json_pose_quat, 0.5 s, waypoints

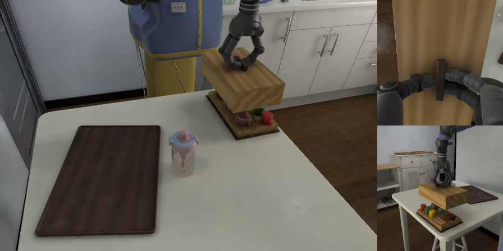R 630 17 212, 1 0 -100, -3 -100 0, 10, tips 0 -16 157, 15 16 159, -15 16 159. Camera 1389 -462 636, -73 29 -62, 34 94 3
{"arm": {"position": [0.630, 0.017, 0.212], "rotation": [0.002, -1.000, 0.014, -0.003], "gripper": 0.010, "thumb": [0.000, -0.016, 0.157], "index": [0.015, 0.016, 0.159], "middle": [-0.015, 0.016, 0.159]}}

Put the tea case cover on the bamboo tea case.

{"arm": {"position": [0.632, 0.048, 0.179], "rotation": [0.007, -1.000, 0.010, -0.002], "gripper": 0.000, "thumb": [0.000, -0.004, 0.150], "index": [0.015, 0.006, 0.154], "middle": [-0.015, 0.006, 0.154]}}
